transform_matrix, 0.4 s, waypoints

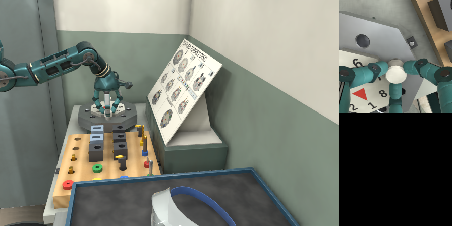R 429 175 947, 1 1 -100, -75 -66 -1, 25, tips 0 -21 152, 18 11 152, -18 11 152. Base. Camera 636 -767 1387, 3 91 -42, 100 0 6
matrix: 0.660 -0.751 0.006 0.429 -0.751 -0.660 0.012 0.175 -0.005 -0.012 -1.000 0.947; gripper: 0.025; thumb: 0.000 -0.021 0.152; index: 0.018 0.011 0.152; middle: -0.018 0.011 0.152
base: 0.000 0.000 0.000

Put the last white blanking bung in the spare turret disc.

matrix: 0.661 -0.751 0.006 0.429 -0.751 -0.661 0.012 0.175 -0.005 -0.012 -1.000 0.937; gripper: 0.010; thumb: 0.000 -0.010 0.147; index: 0.003 0.002 0.144; middle: -0.003 0.002 0.144
